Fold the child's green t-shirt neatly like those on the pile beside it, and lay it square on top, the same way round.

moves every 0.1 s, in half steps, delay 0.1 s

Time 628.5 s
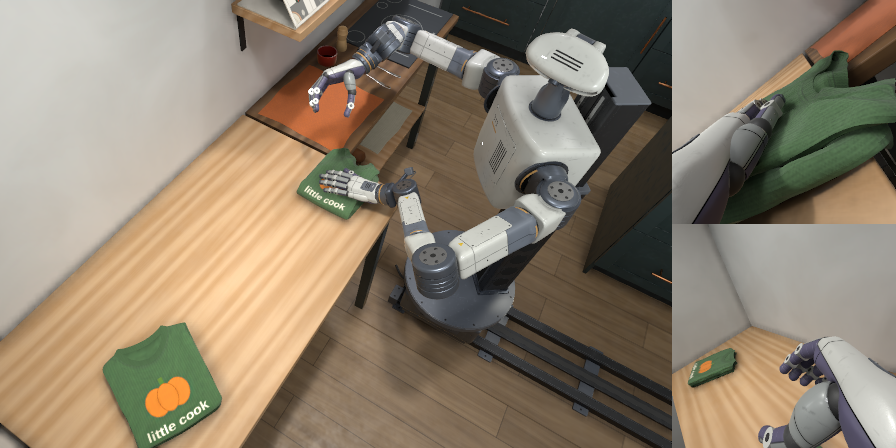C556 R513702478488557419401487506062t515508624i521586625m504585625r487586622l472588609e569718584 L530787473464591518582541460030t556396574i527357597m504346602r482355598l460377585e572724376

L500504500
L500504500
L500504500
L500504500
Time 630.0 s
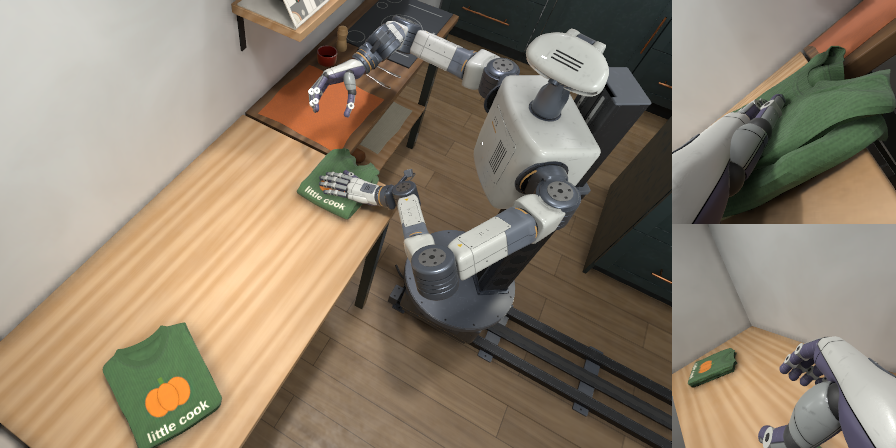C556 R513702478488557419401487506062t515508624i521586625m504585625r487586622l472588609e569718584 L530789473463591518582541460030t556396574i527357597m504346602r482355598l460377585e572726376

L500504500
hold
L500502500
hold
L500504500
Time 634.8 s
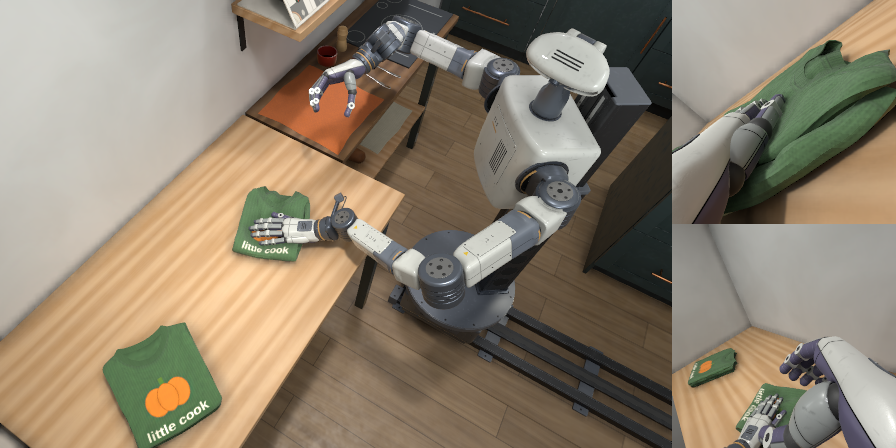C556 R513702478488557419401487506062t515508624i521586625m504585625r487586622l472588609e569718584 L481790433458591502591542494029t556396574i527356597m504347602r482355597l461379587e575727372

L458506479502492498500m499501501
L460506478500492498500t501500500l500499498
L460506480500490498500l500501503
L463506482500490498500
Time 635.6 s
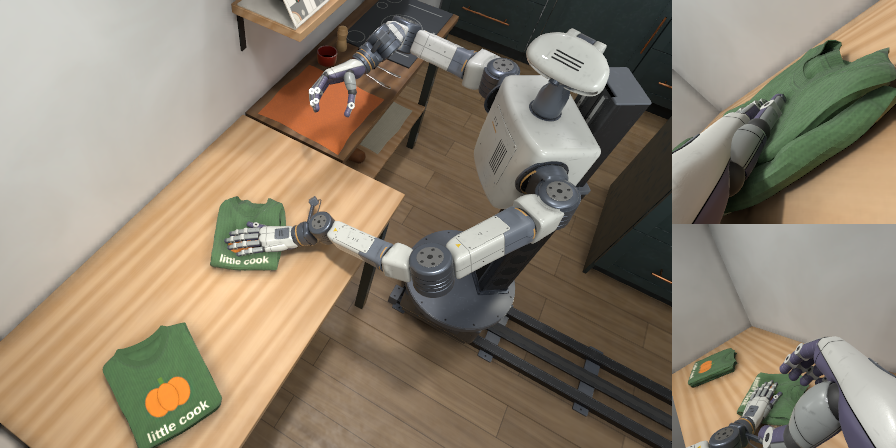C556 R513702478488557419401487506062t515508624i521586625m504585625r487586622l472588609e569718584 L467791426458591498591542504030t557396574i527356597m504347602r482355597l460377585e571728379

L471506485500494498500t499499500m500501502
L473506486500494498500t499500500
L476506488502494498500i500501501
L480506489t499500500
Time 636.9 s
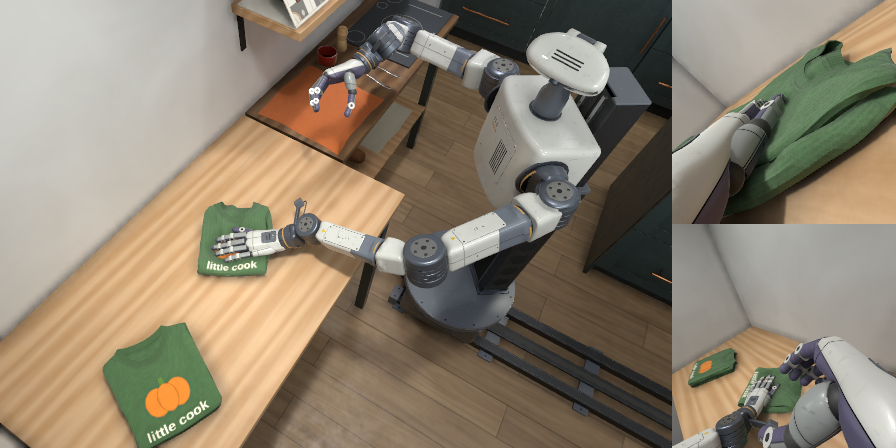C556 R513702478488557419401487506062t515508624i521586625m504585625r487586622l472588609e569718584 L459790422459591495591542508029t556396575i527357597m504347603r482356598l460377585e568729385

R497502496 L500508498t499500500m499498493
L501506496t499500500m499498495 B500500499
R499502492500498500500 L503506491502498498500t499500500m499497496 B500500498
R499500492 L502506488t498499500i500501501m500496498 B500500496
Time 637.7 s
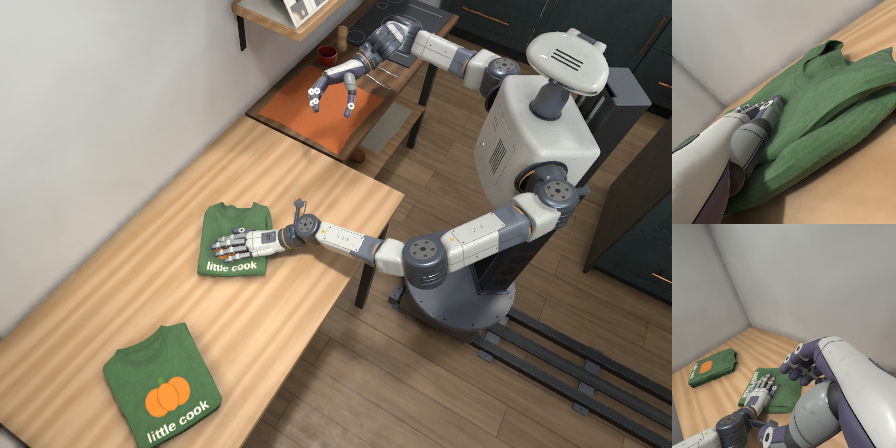C556 R513702477488557419401487506062t515508624i521586625m504585625r487586622l472588609e569718584 L459790421459591495591542508029t554396574i527358598m504346600r482355597l460377585e568730384

R499502480500496500500 L508508472502496498500i499499497m500501502 B500500490
R498500476500496500500 L509508470502494498500i499501498 B500500490
R498500474500494500500 L511508466i500501498m500502502e511492478 B500500489
R498500474 L512506462499494496500i500499495r500500501 B500500487
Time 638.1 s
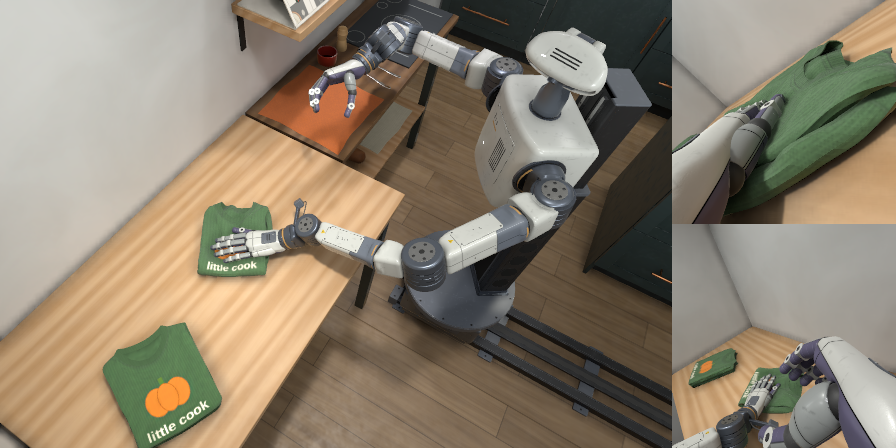C556 R513702477488557419401487506062t515508624i521586625m504585625r487586622l472588609e570718583 L459791421458591496590542509029t556396574i526357597m504346601r482355597l460377585e567729383

R499500472500494500500 L511506460500494498500i500499497 B500500486
R499500470500494500500 L513506457502492498500m500501502r500501502 B500500485
R498502466500494500500 L515506455502492498500i500500501r500500501 B500500484
R498502464500494498500 L514504453500492498500i500501503m500502503r500500499 B500500483
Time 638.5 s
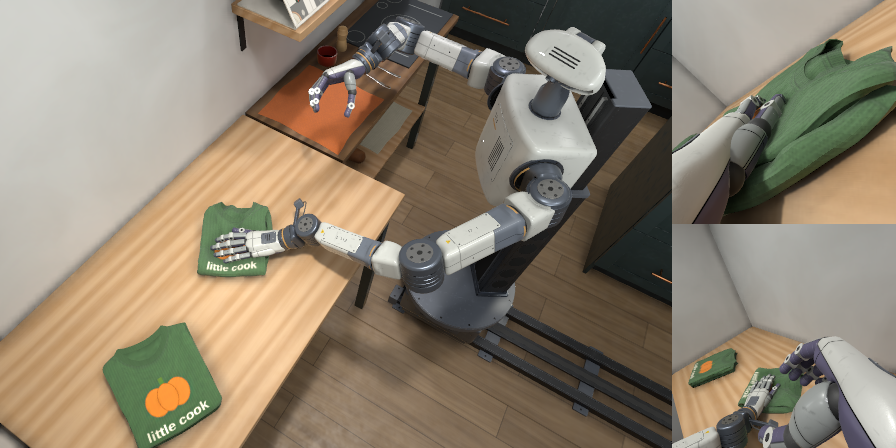C556 R513702477488557419401487506062t515508624i521586625m504585625r487586622l472588609e571718583 L459791421459591496590542509030t556396574i526356593m504346601r482355597l460377585e566729382

R498502464500492498500e484492478 L516506451500494498500 B500500483
R498500462500492500500 L515506447502494498500i500502504 B500500482
R499500458500492500500 L517506444502492498500r500499499e519490466 B500500481
R499500458500492500500 L519506442502490498500i500501502m500502502 B500500480
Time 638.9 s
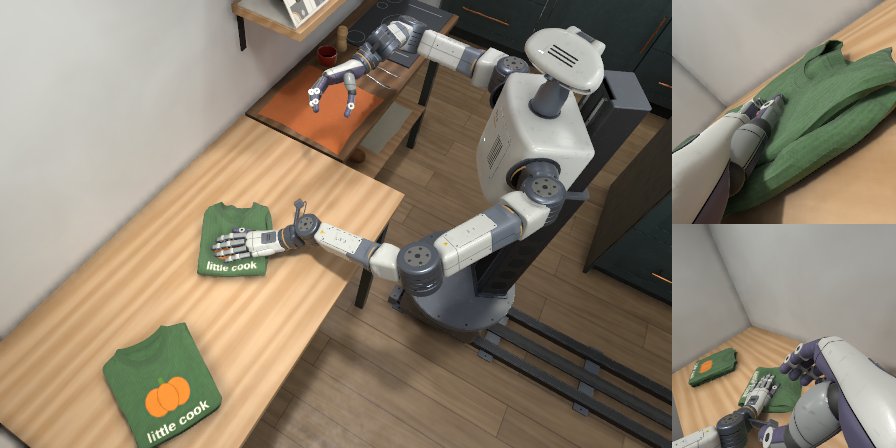C556 R513702477488557419401488506062t515508624i521586625m504585625r487586622l472588609e574717583 L459791421458591496590542509030t556396574i526357597m504346602r482355598l460377585e564728379

R499502456500492500500 L518506440499490496500r500499498 B500500479
R499502456500490500500 L520508438499492496500r500499497 B500500478
R498500454500490500500 L520506436502492498500i501500501m500502502r500499497 B500500478
R498500452500490500500 L520506436502490498500t499500499r500499497 B500500477
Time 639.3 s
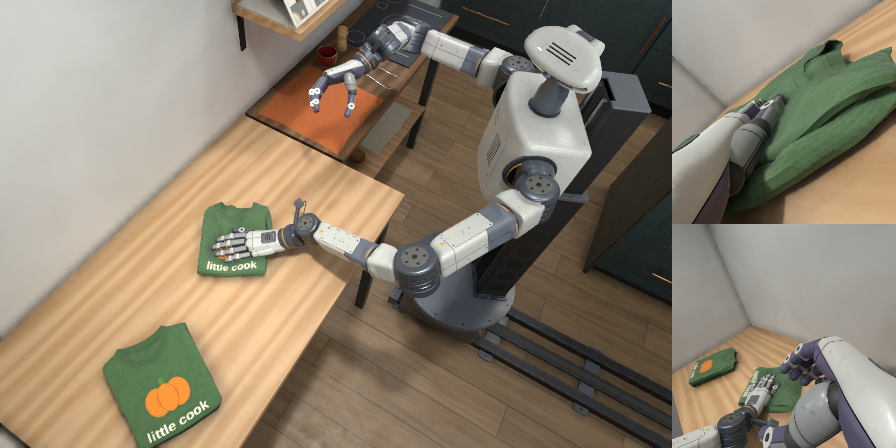C556 R513702477488557418401488506062t515508624i521586625m504585625r487586622l472588609e576716582 L459791421459591496591542508030t556396574i526356597m504347602r482355598l460377585e563727378

R498502452500492500500 L519506434502490498500r500499496e522492464 B500500477
R498502452500492500500 L521506432500490498500i500500499r500498496 B500500476
R500500449500490500500 L523506431500490498500r500498495 B500500476
R499500447500490500500 L523506431499490496500t500500501r500500499 B500500476
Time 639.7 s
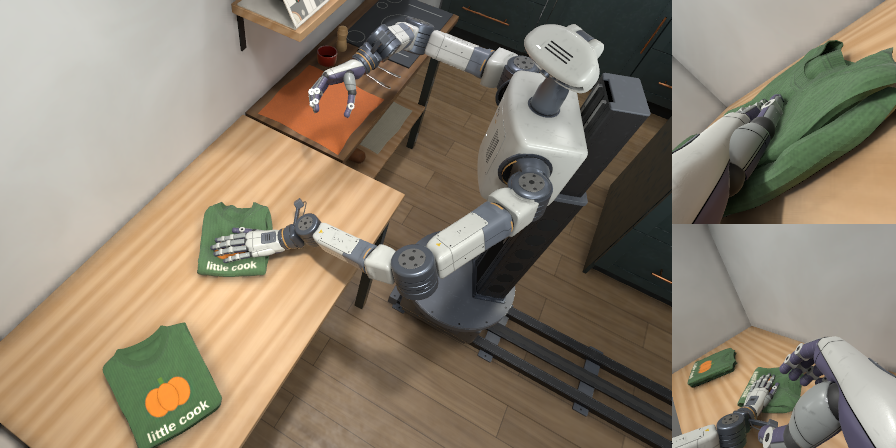C556 R513702477488557419401488506062t515508624i521586625m504585625r487586622l472588609e579716581 L459791421458591496590542509029t554396574i527357597m504347602r482353594l460377585e560726376

R499500447500490500500 L523506429501490496500t499500501r500502503 B500500476
R497500448500490500500 L522506427502490498500t500500501r500501503e526490463 B500500475
R497500448500490500500 L522506427500488498500t501500500r500501503e528490463 B500500475
R499502447500490500500 L522506427500488498500i500499497r500501502e530494463 B500500474
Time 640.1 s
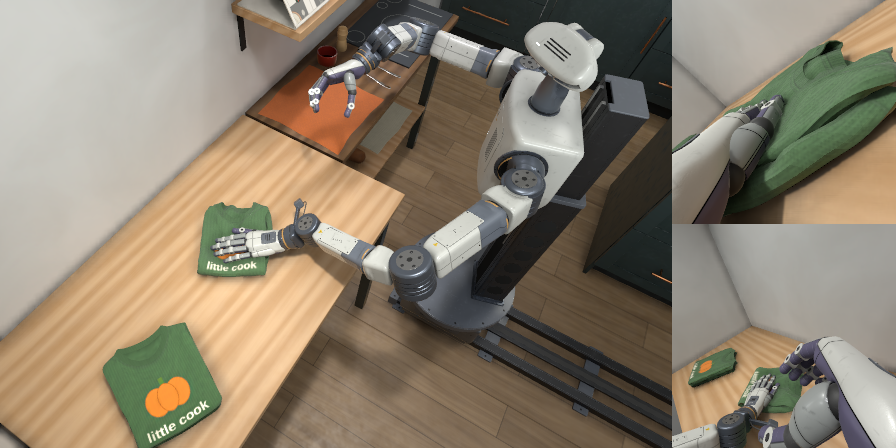C556 R513702477488557419401488506062t515508624i521586625m504585625r488586622l472588609e581715579 L459790421458591496590542509029t555396574i527357598m504347602r482354595l460377585e559725375

R499502447500490500500 L522506427500490498500i500499497e530496463 B500500475
R499500447500488500500 L524506427500490498500i500499497r500501502 B500500475
R497500448500488500500 L522506427501490496500i500499496 B500500475
R497500448500490500500 L522506427501490496500i500498495r500502502 B500500474
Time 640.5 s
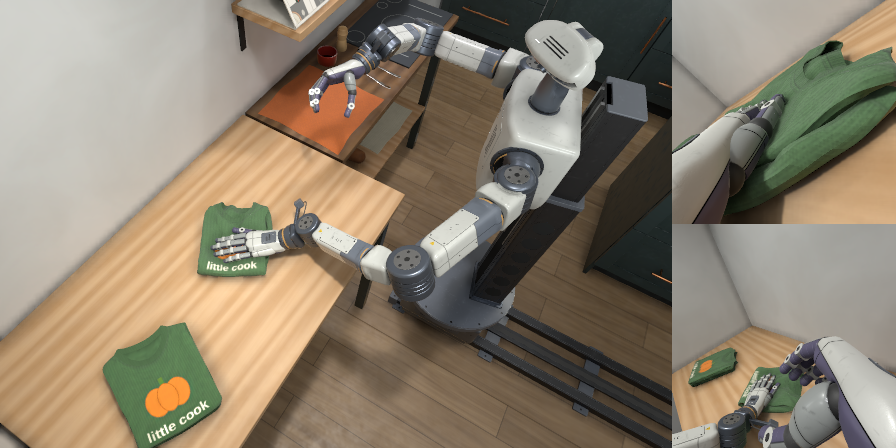C556 R513702477488557419401488506062t515508624i521586625m504585625r487586622l472588609e585714578 L459791421458591496590542509030t556396574i527357597m504347602r482354597l460377585e558724374

R499502445500490500500 L522506427500490498500i500497494r500501500 B500500474
R499502447500490500500 L523506429500490498500i500499497r500501500 B500500475
R499502447500490500500 L523506429500490498500i500500501r500501501 B500500476
R498500450500490500500 L523504431502490498500i500503505 B500500476
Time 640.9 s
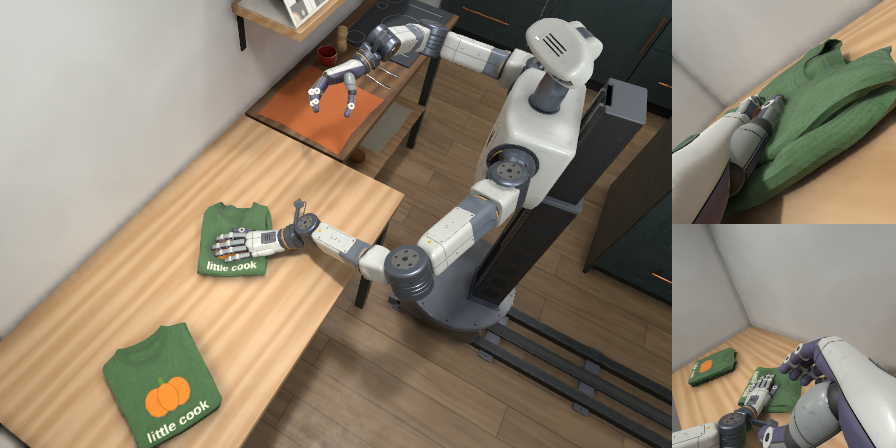C556 R513702477488557419401488506062t515508624i521586625m504585625r487586622l472588609e589713575 L459791421458591496590542508031t556396574i527354592m504346602r482355596l460377585e557723374

R500500449500490500500 L521504434502490498500 B500500476
R500500451500490500500 L521504434500490498500m501503502r500502502 B500500476
R500500451500492500500 L521506434500490498500i500501502 B500500477
R498500454500492500500 L520506436500490498500i500501502m501502502r501502502 B500500478
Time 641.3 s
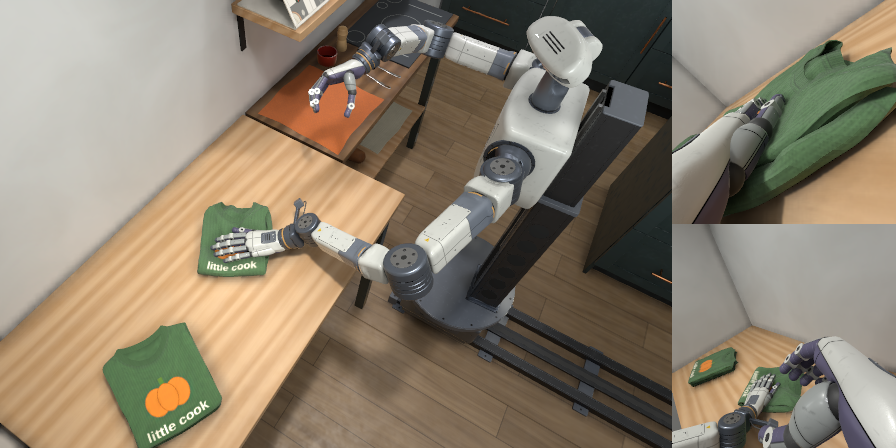C556 R513702477488557419401488506062t515508624i521586625m504585625r487586622l472588609e592713573 L459791422458591496590542509030t556396574i527356595m504347602r482355597l460377585e556722374

R498500454500492500500 L520504438502490498500 B500500478
R499500456500490500500 L520504440502492498500m500502503 B500500478
R499500456500490500500 L518506440500492498500 B500500479
R497502460500492500500 L517506444500492498500t500500501i499501502r500501502 B500500480
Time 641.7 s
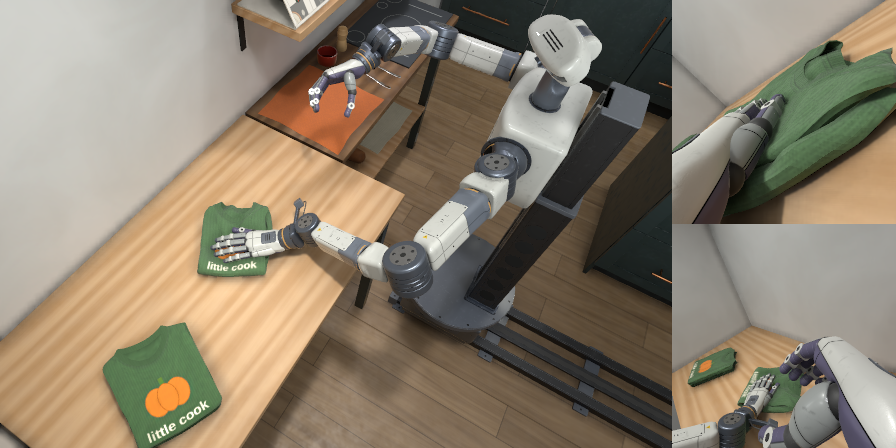C556 R513702478488557419401488506062t515508624i521586625m504585625r487586622l472588609e595712570 L459791421458591496590542509030t556396574i527356596m505347602r483355597l460377585e555720375

R497502460500492500500 L517504446500492498500 B500500481
R498502462500494500500 L516504449502492498500 B500500482
R500500462500494500500 L514506451501492496500t501500500i500500499 B500500483
R500500464500494500500 L514506453499494496500t498499500 B500500483
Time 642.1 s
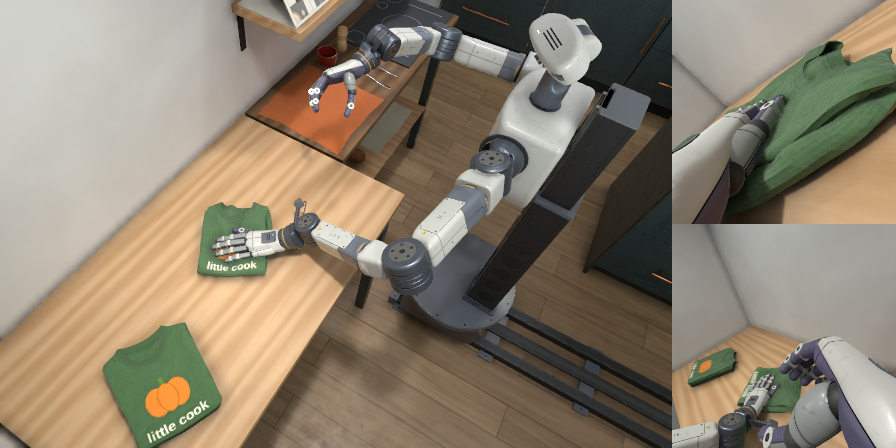C556 R513702477488557419401488506062t515508624i521586625m504585625r487586622l472588609e598711568 L459791422459591496590542509030t556397575i526356597m505347602r482355598l460377585e555718376

R499500468500494500500 L515506455500494498500t499500500 B500500484
R497502470500494500500 L513506459502494498500t501500500r500501501 B500500485
R495502472500494500500 L512506462502494498500t501500500i500500498m500501502 B500500487
R498500474500494500500 L510506464 B500500488
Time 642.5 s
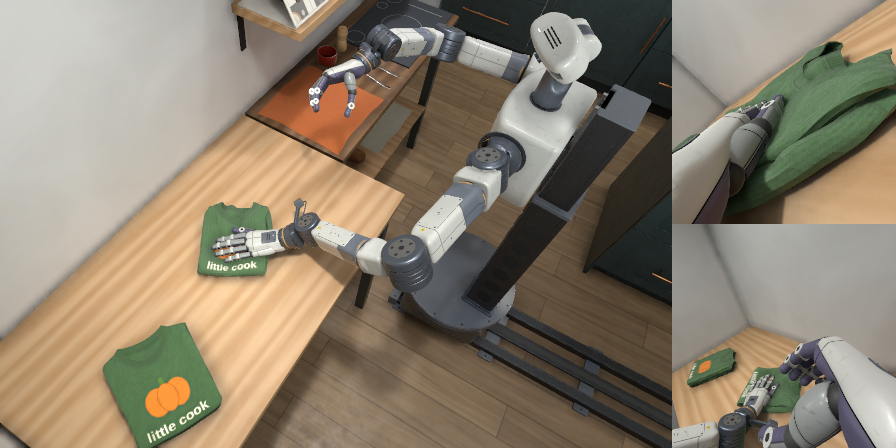C556 R513702478488557419401487506062t515508624i521586625m504585625r487586622l472588609e600711566 L459790422458591496590542509029t556396575i526357598m504347602r482355598l460377585e555716377

R500500476500496500500 L509506468499496496500i501499498 B500500488
R498500478500496500500 L509506470499496496500i501499497 B500500489
R499502480500496500500 L508506474500496498500i501499496 B500500491
R497502484500496500500 L507508479i501498495m500501501r501501500 B500500492
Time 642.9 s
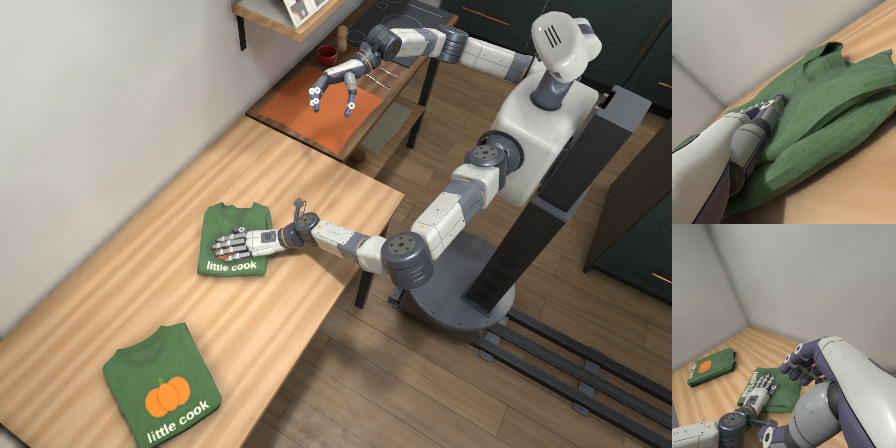C556 R513702478488557419401487506062t515508624i521586625m504585625r487586622l472588609e601711565 L459791422458591496590542509030t556396575i527356597m504347603r482355598l460377585e554715378

R497502484 L505506481502498498500t499500500i501497493 B500500493
R498500488500498500500 L506504485501498496500i500499496 B500500494
R498500490 L504504489i500501501 B500500495
R499500494500498500500 L503504493500498498500i499503505
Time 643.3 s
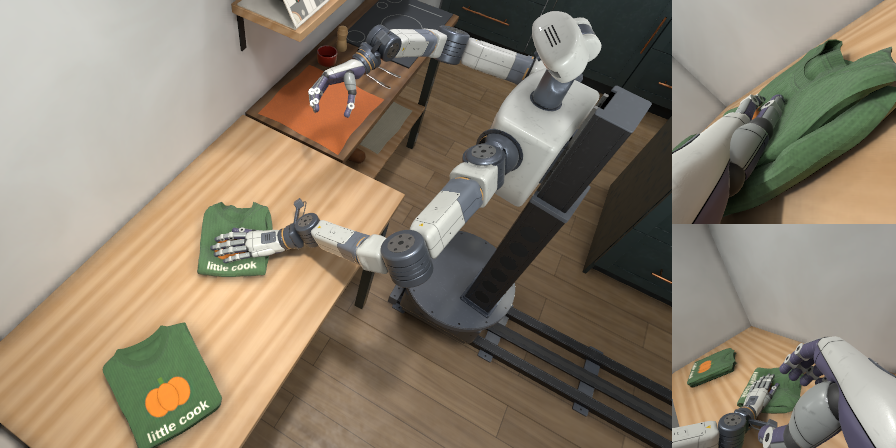C556 R513702478487557419401487506062t515508624i521586625m504585625r487586622l472588609e602711564 L459791422459591496591541508031t555396574i527355591m504346602r483355597l460377585e554715378

R499500494 L501504496i500502505m500502502r500501502 B500500498
Li499503505
Lt501500499i500502503
Li500501502
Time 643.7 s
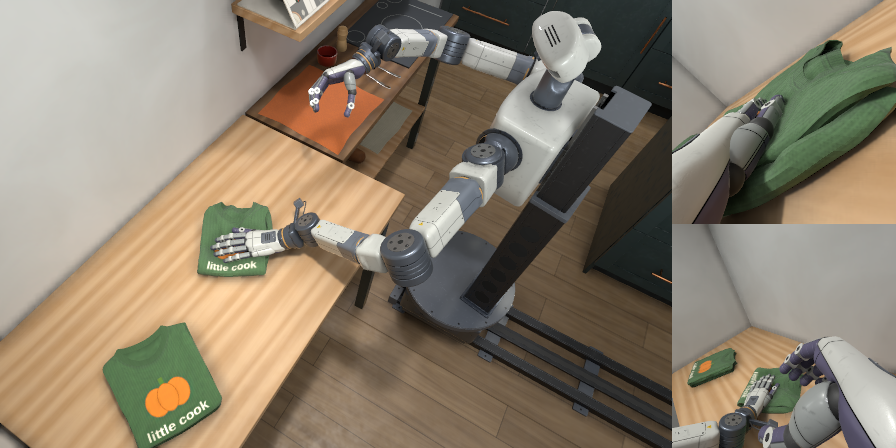C556 R513702478488557419401487506062t515508624i521586625m504585625r487586622l472588609e602711564 L459791422459591496591542509029t555396574i527357597m504347602r483355597l460377585e554714378

Lm500502501
Li499500501
hold
Lt500500501
Lm500502502
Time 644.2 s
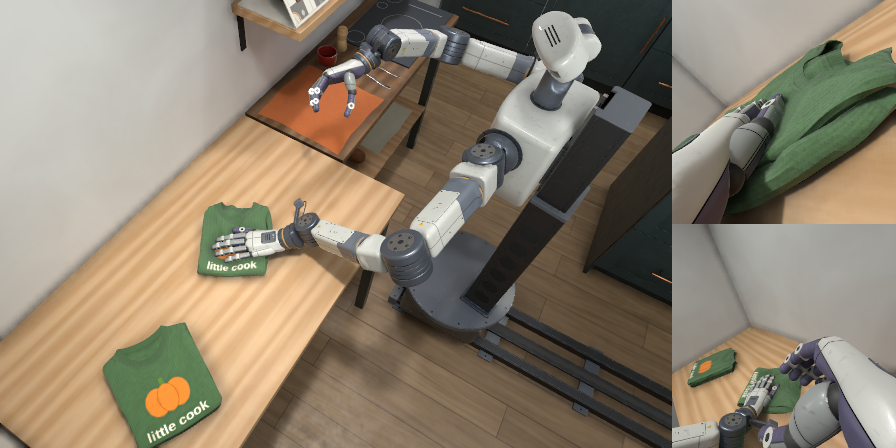C556 R513702477488557419401487506062t515508624i521586625m504585625r487586622l472588609e602711564 L459791421459591496591542509030t556396574i527356596m504347601r483355597l460377585e554714378

Lm500502503
Lr500501501
hold
L500502500500500500500i500501500
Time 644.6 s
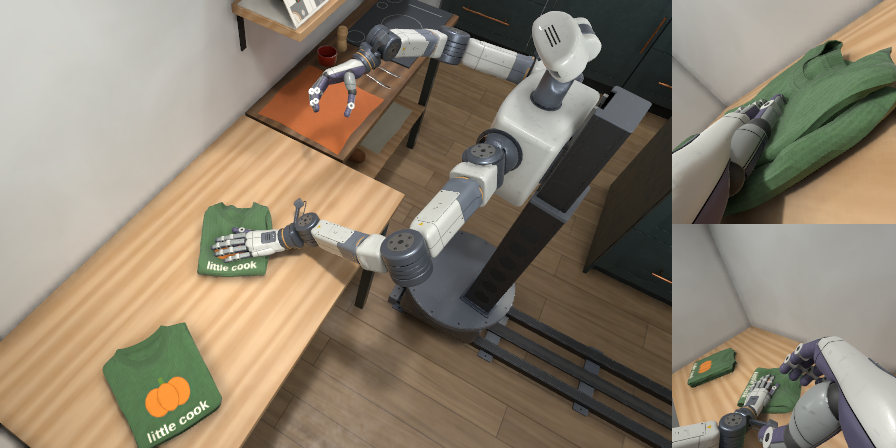C556 R513702478488557419401487506062t515508624i521586625m504585625r487586622l472588609e602711564 L459791422459591496591542509030t556396574i526356597m504347602r482355597l460377585e554714378

L500500500
Re500502498 Li500501501m500501502e504506497
R500498500e499504496 Li500501501r499501501e505512495
Re499508494 Lm500501501e509518492
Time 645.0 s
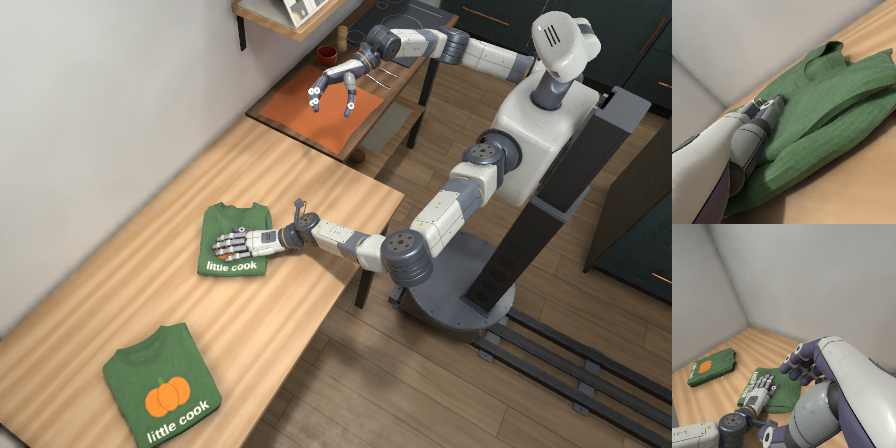C556 R513702478488557419401487506062t515508624i521586625m504585625r487586622l472588609e602711564 L459790421458591495590542509029t556396574i527356596m504347603r483355598l460377585e554715378

Re499510492 L498500500e509522490
Re499512492 Le512528490
Re498514490 Lr500500501e514532489
Re498516488 Le514536489
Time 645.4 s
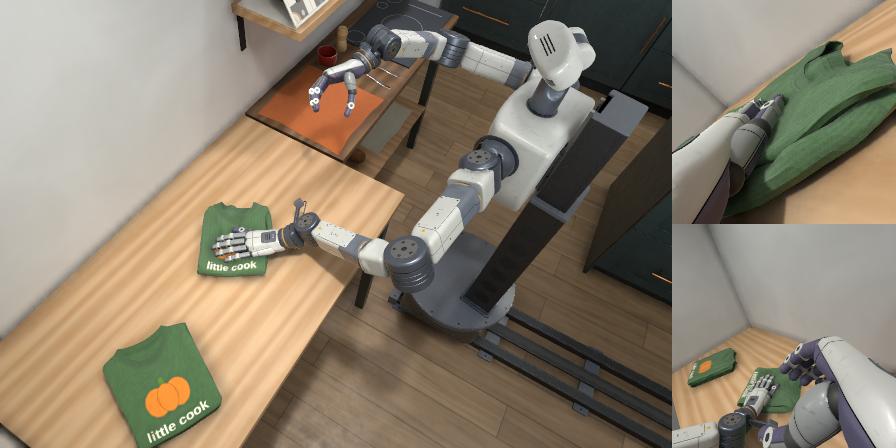C556 R513702478488557419401487506062t515508624i521586625m504585625r487586622l472588609e602714562 L458790421458591495590542509029t556396574i526357597m504347603r482356598l460377585e557721376

Re498516488 Lm500500501e514538489
Re498514488 Lm499500500r500499499e514536489
Re500514488 Li501500501m500501500r500499498e511534492
Re500516488 L500504500e511534494
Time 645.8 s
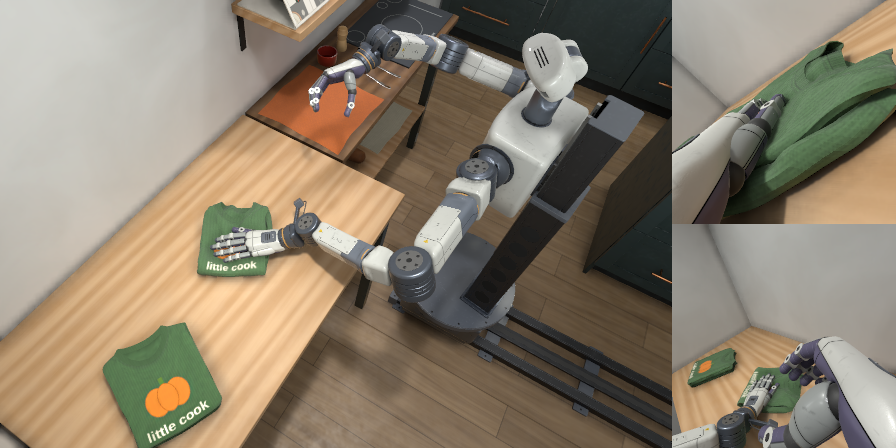C556 R513702478488557419401487506062t515508624i521586625m504585625r487586622l472588609e602716560 L458790421458591495590542509029t556396574i526357597m504346602r482355598l460377585e559727374

Re500514488 Lm500499498r500499498e509532494
R498502500e500510490 Lm500501500r500499498e507528495
Re501508492 Li500500499m500501499e506522497
Lm500500498r500499497
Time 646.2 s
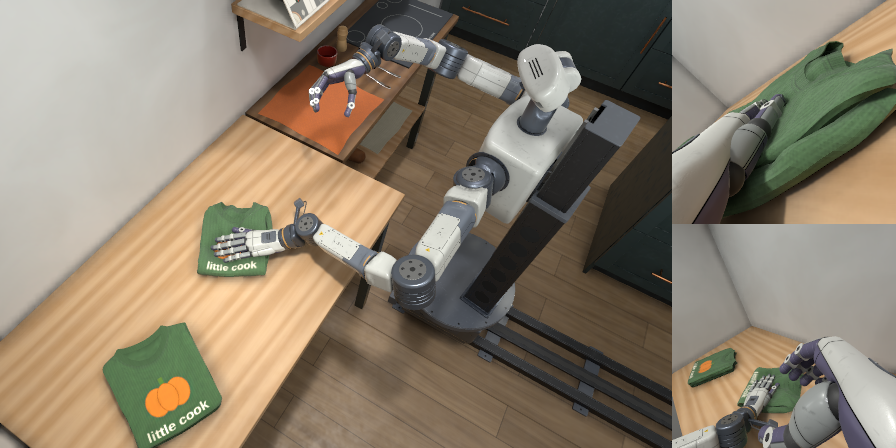C556 R513702478488557419401487506062t515508624i521586625m504585625r487586622l472588609e602719557 L459790421458591495590542509029t556396574i527357597m504348605r482356599l460377585e562734373

Li500500499m500500498r500498496
Lm500500497r500497495
Lm500499495r500497494
Li500500501m500496491r500496492
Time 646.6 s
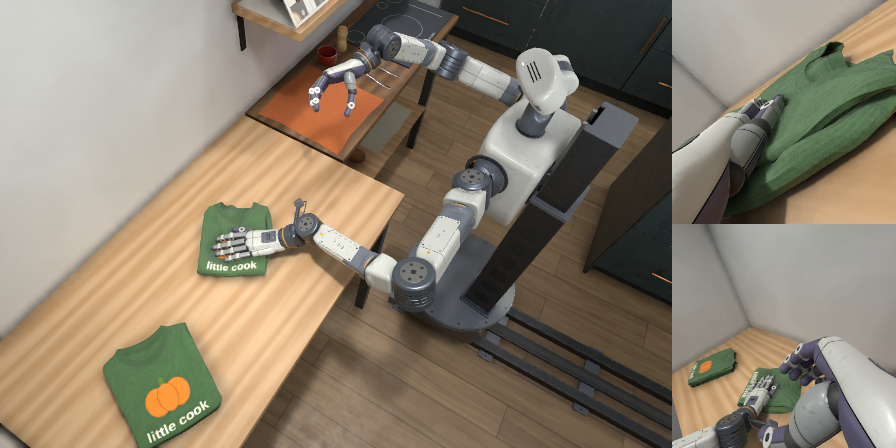C556 R513702478488557419401487506062t515508624i521586625m504585625r487586622l472588609e602719557 L459790421458591495590542509029t556396574i527356596m504348603r482356599l460377585e562734373

Lm500496493r500496492
Lm500498497r500496492
Li499501501m500501504r500501501
Lm500502505r500505508
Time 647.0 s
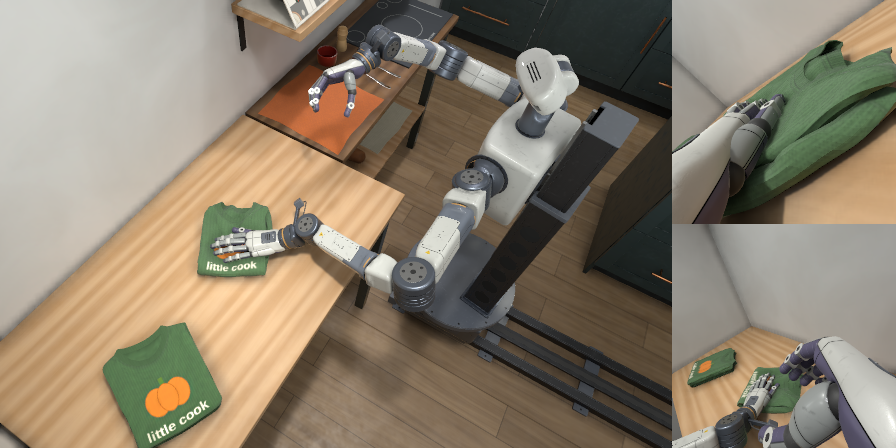C556 R513702478488557419401487506062t515508624i521586625m504585625r487586622l472588609e602720557 L459791421458591495590542509031t556396574i527356596m504344596r482351590l460377585e562734373

Li499501501m500502505
L500504500r500502504
Li500501501m500501502
hold
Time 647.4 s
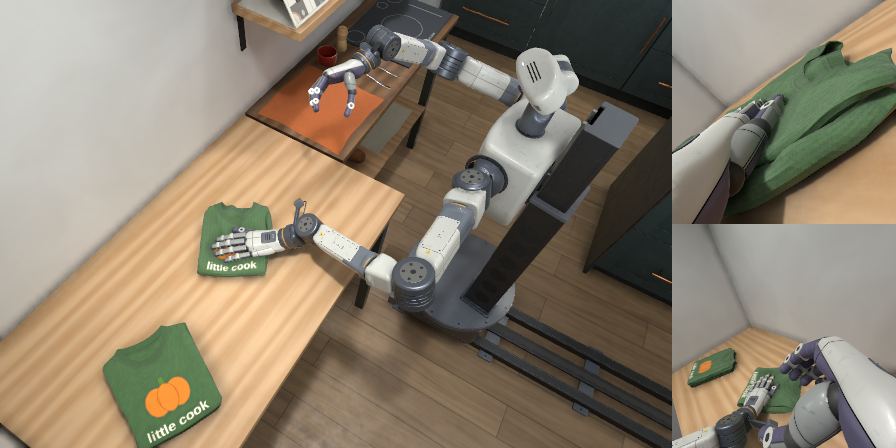C556 R513702478488557419401487506062t515508624i521586625m504585625r487586622l472588609e602720557 L459791421458591495590542509030t556396574i527356597m504346601r482355597l460377585e562734373

L496504499m500501502
L487504496502498498500i500501501r500501501
L481504493m500502502
L476504490502496498500m500500499r500501501
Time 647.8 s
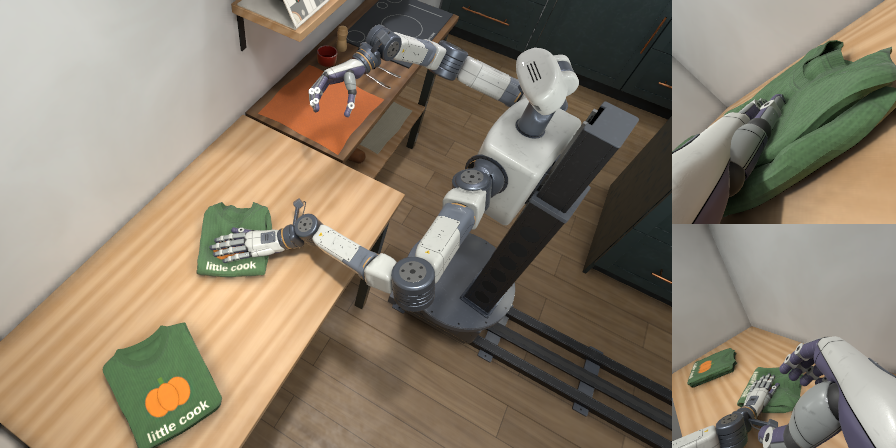C556 R513702478488557419401487506062t515508624i521586625m504585625r487586622l472588609e602720557 L458791421458591496590542509030t556396574i527356597m504346602r482355597l460377585e561735373

L472506489502494498500m500500499
L470506489500494498500m500501501r500501501
L467506487500494498500
L467504485500494498500m500502502
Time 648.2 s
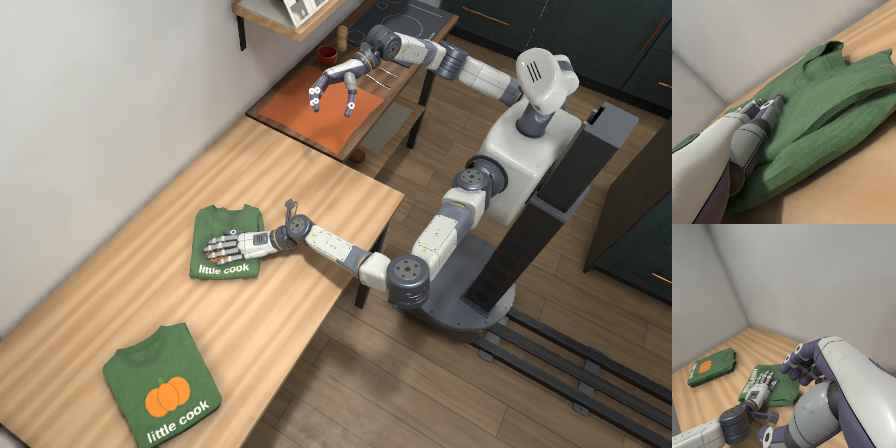C556 R513702478488557419401487506062t515508624i521586625m504585625r487586622l472588609e602720557 L452791419459591494590542512030t556396574i527357597m505346601r482355597l460377585e557736376

L465506484502492498500
L463506484502492498500m499502502
L461506484500492498500
L459506483500492498500t499500499
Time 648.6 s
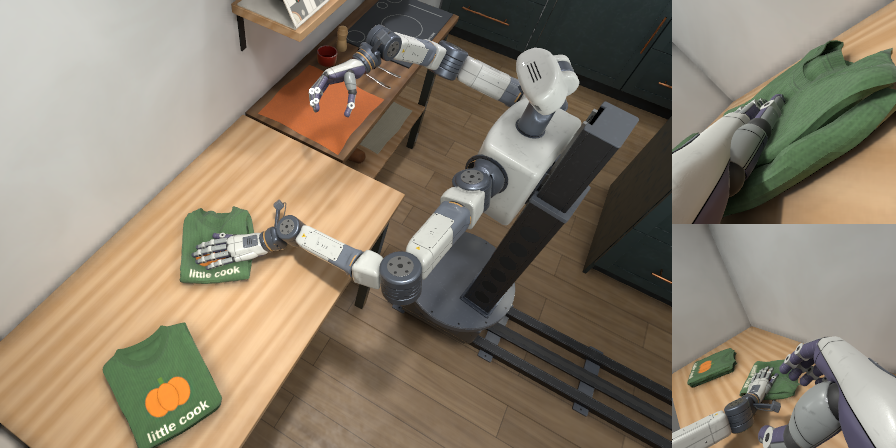C556 R513702478488557419401487506062t515508624i521586625m504585625r487586622l472588609e602720557 L445791416459591493589542517030t556396574i527357597m504347601r482355597l460377585e553737379

L458506481500492498500
L460506480502492498500
L460506478502490498500
L460506476500490498500t500500501
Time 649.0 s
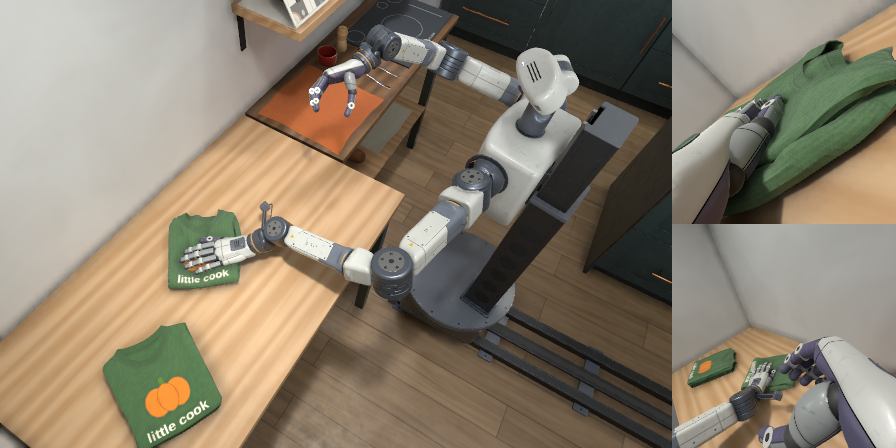C556 R513702478488557419401487506062t515508624i521586625m504585625r487586622l472588609e602720557 L437791413459591491588542521029t554396574i527357597m504347602r482355597l460377585e549739383

R498502498 L460508476500492498500t499500501i499501502
L462508476500492498500t500500501
L463506476502490498500t501500500
L465506475501492496500i500501500
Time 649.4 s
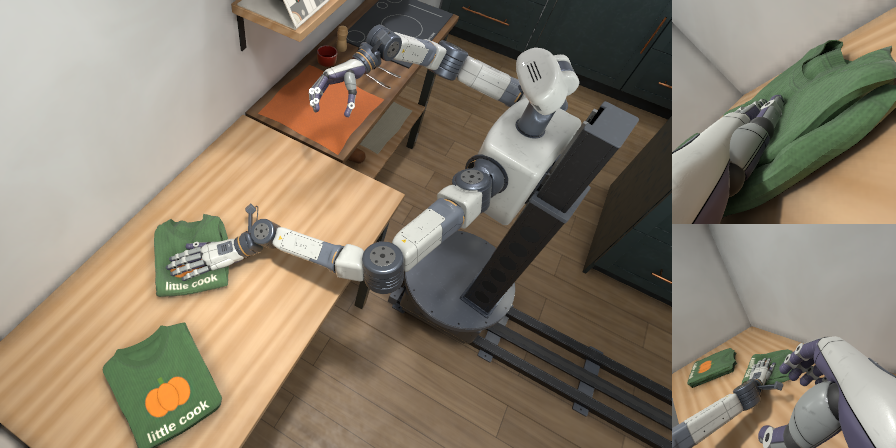C556 R513702478488557419401487506062t515508624i521586625m504585625r487586622l472588609e602720557 L429791408460591488587542526030t554396574i526356597m504347602r482355597l460377585e544741388

L465506475501492496500i500500499
L467508475502492498500i500501500m500501503
L470508477500492498500r500502502
L472506478500494498500i500502502
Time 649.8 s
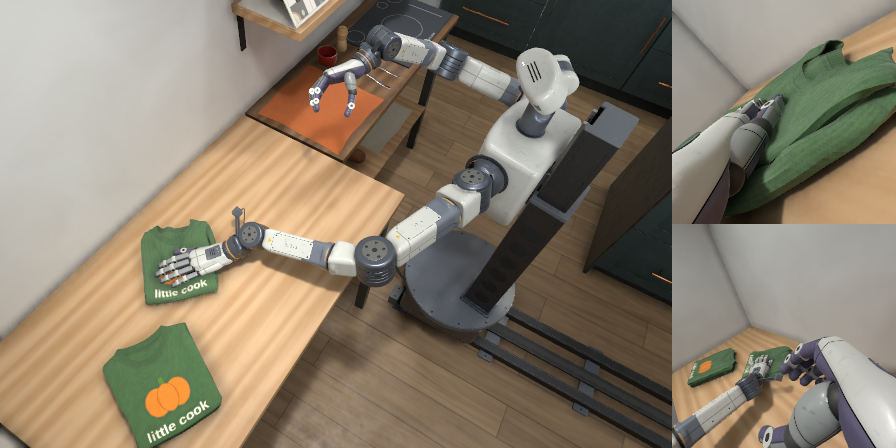C556 R513702478488557419401487506062t515508624i521586625m504585625r487586622l472588609e602720557 L423791404461591486586542531030t555396574i527356596m504346601r482355597l460377585e541743392

L472506480502494498500i500502502
L474506480502494498500
L479506481502494498500i500501502m499502502
L481506485502494498500
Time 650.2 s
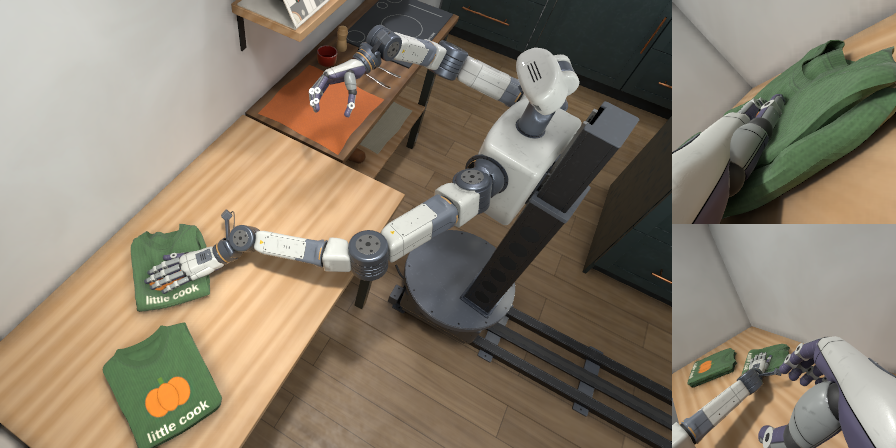C556 R513702478488557419401487506062t515508624i521586625m504585625r487586622l472588609e602720557 L418791400461591484584542534029t555396574i527357596m505346602r483356598l460377585e537744397

L486506488r499501501
hold
hold
hold
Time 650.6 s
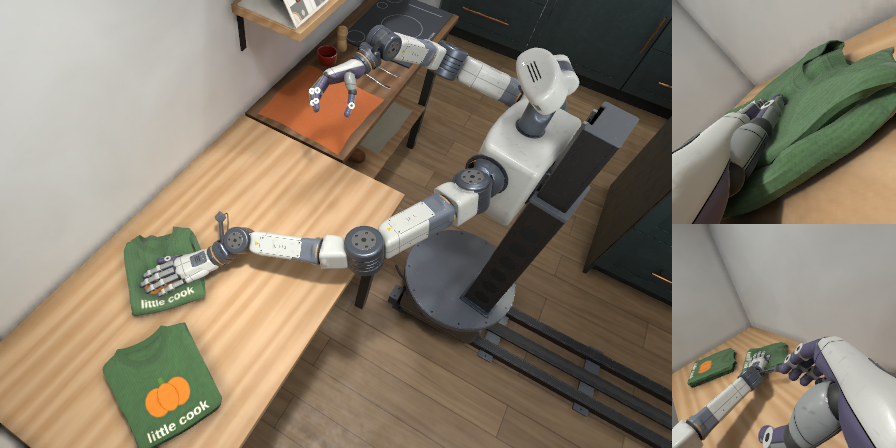C556 R513702478488557419401487506062t515508624i521586625m504585625r487586622l472588609e602720557 L415791398461591483583542536029t555396574i527357597m504347602r482356597l460377585e535745400

hold
Lt500500501
Lr500500501
hold
Lt502501500
Lt501500500m500502501
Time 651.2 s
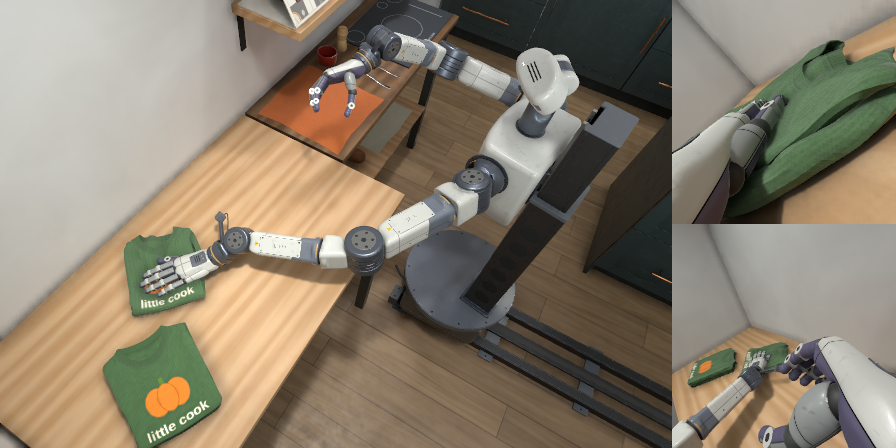C556 R513702478488557419401487506062t515508624i521586625m504585625r487586622l472588609e602720557 L415791398461591483583542536030t556396575i527357597m504347602r482355597l460377585e535745400

Lr500501500
Lt499499500r500500499
Lt501500500r500501501
Lt499499500
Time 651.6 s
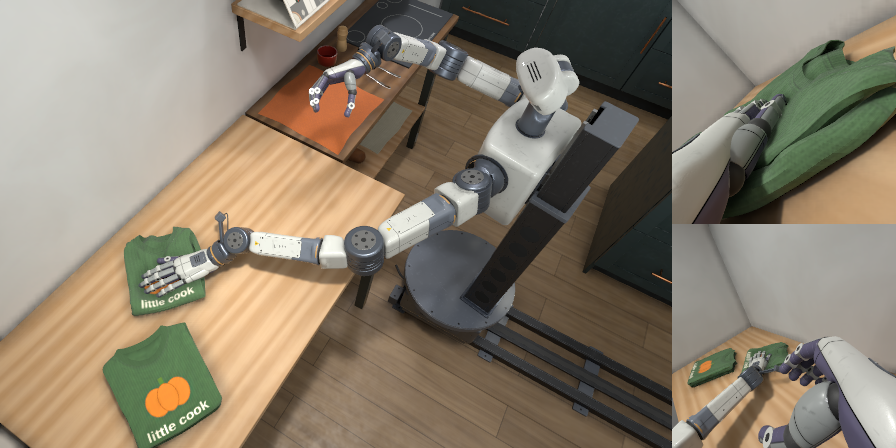C556 R513702478488557419401487506062t515508624i521586625m504585625r487586622l472588609e602720557 L415791398461591483583542536030t557397575i527357597m504347601r482355597l460377585e535745400

Lt498499500m499502503
Lt498499500r500502502
Lt496498500i500501501
hold
Lt498500500
